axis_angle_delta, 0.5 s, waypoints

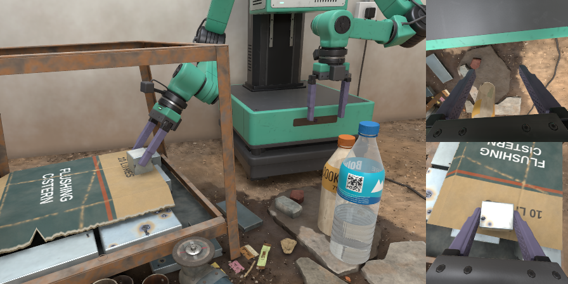R 287 -506 177, 23 -60 -76, -93 -36 0, 55. L 270 -1 235, 0 0 -100, 0 100 0, 80. Camera 993 -455 471, -92 18 -36, 20 98 -3

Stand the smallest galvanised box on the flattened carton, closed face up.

right position: 0.0 0.0 0.0; rotation: 0.59 0.81 -0.06 0.1; gripper: 6.9
left position: 0.0 0.0 0.0; rotation: -0.40 -0.92 0.03 0.1
